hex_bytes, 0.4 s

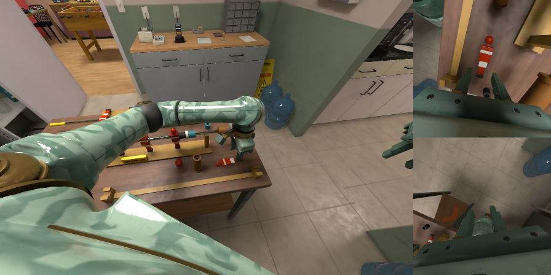R 505 311 186, 13 98 14, 75 0 -66, 35. L 115 457 300, 0 100 0, -26 0 96, 43. Base. Head 25 50. Camera 523, 0 77 64, 100 0 0

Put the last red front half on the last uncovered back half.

800800800800800800ADD7F880584D8018018109CB800800800800800
